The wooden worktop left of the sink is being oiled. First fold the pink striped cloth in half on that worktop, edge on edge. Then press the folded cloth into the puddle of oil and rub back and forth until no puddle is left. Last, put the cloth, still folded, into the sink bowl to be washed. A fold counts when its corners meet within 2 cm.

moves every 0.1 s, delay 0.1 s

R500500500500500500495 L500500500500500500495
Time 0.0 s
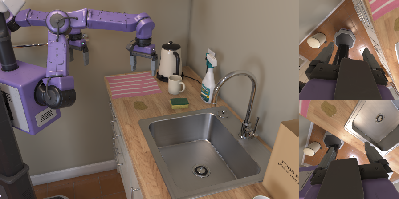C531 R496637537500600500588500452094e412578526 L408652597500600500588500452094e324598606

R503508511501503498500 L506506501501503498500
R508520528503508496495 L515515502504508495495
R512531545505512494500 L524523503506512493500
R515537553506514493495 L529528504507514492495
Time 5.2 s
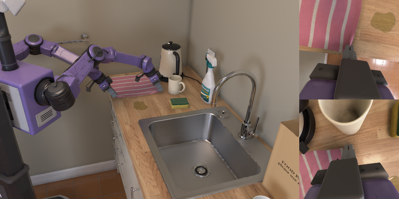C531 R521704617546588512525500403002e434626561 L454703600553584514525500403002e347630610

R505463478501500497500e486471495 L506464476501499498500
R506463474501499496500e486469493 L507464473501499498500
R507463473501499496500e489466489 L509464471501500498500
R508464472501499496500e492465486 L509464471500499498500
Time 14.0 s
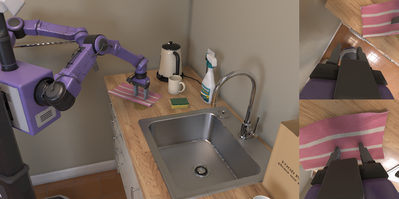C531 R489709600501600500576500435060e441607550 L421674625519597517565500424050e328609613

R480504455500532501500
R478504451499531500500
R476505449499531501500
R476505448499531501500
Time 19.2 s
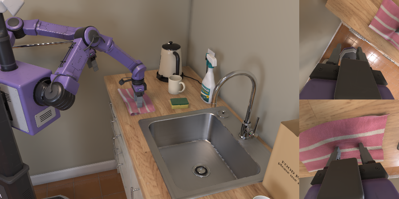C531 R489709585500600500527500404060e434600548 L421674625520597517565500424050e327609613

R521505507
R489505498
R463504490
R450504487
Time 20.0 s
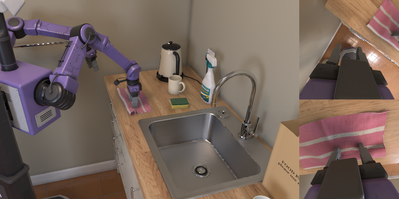C531 R478709583501600500527500404060e428597547 L421674625519597517565500424050e328609613

R535505513
R548505516
R553505517
R549504515
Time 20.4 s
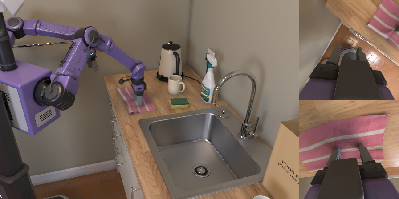C531 R490709587500600500528500404060e437603549 L421674625520597517565500424050e328609613

R521504507
R489504498
R464504491
R450504487
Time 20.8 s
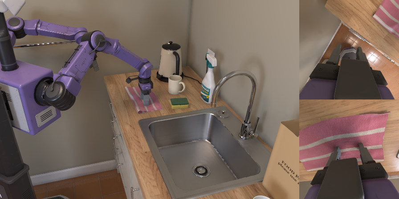C531 R493709588500600500527500404060e438604549 L422674625519597517565500424050e328609613

R445504486
R451504487
R479504495
R511504505e507509505
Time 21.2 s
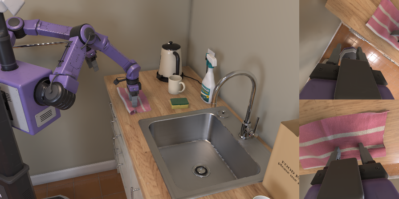C531 R478709585501600500527500404060e428597548 L421674625519597517565500424050e328609613

R536505512
R548505517
R553504517
R548504516
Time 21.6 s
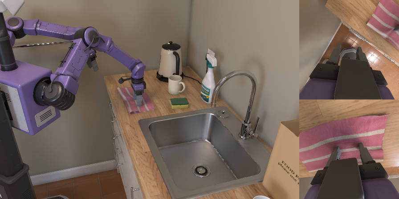C531 R490709589500600500527500404060e437604550 L421674625520597517565500424050e328609613

R521505507
R489504498
R464504490
R450504487
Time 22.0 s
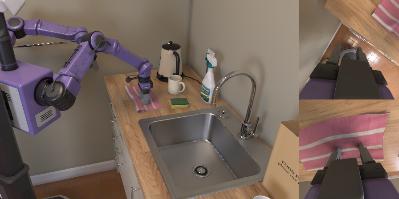C531 R492709590500600500527500404060e437605550 L422674625519597517565500424050e328609613

R445504486
R448504486
R463505489
R479505493
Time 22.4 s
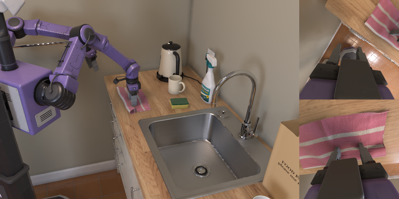C531 R477709587501600500527500404060e429599549 L421674625519597517565500424050e328609613

hold
hold
hold
hold
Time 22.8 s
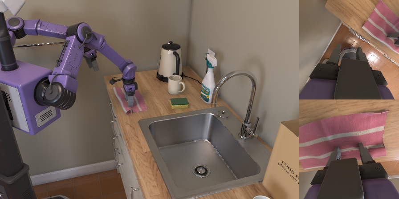C531 R474709586501600500528500404060e426597548 L421674625519597517565500424050e328609613

R514504505
R530504511
R546504516
R552504517
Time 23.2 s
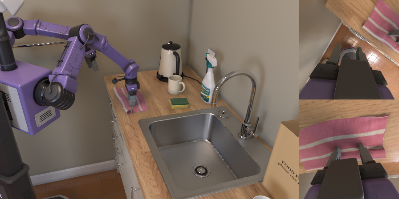C531 R479709587500600500527500404060e428599548 L421674625520597517565500424050e328609613

R554504517
R548504515
R521505507
R489504498
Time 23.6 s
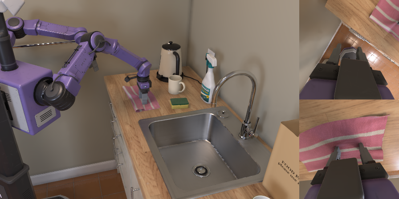C531 R495709593499600500527500404060e441608550 L421674625520597517565500424050e328609613

R463504491
R450504487
R446504486
R448504489
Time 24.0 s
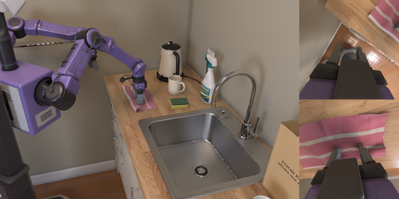C531 R483709590501600500527500404060e432601549 L421674625519597517565500424050e328609613

R463505507e483494500
R480504528e496508507
R493504545e505521514
R499504554
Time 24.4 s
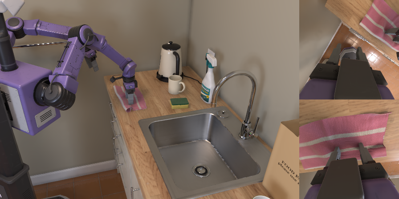C531 R474709593501600500527500404060e427599549 L421674624519597517565500424050e328609613

R501504556
R501504556
R501504556
R502504553
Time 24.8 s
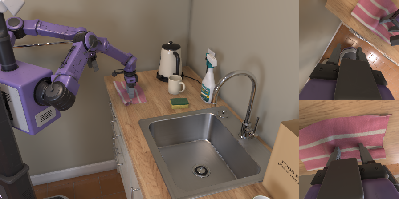C531 R474709613500600500528500404060e431612556 L421674625519597517565500424050e328609613

R501504539
R501504522
R500504509
hold
